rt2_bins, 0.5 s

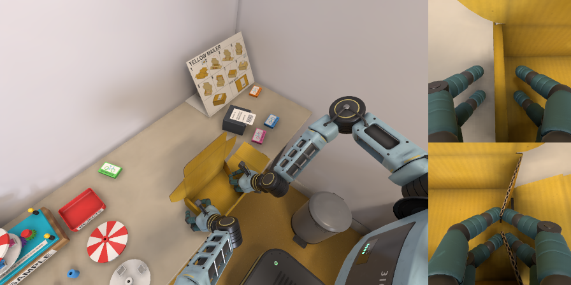R 509 -111 817, 66 -1 -75, -1 -100 0, 0, tips 20 -3 130, 19 9 129, -19 12 131, -19 -1 129. L 533 87 812, 69 -6 -72, -6 -100 3, 38, tips 19 27 131, 19 -27 131, -19 -27 131, -19 27 131. Base. Camera 331 249 1595, 38 -46 -80, -75 -66 3

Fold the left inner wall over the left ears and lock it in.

0 128 128 128 128 128 128 254 128 128 128 128 128 128 128 128 128 128 128 128 128 128 134 128 128 128 168 128 128 128 128 128 128 128 128 128 128 128 128 128 128 128
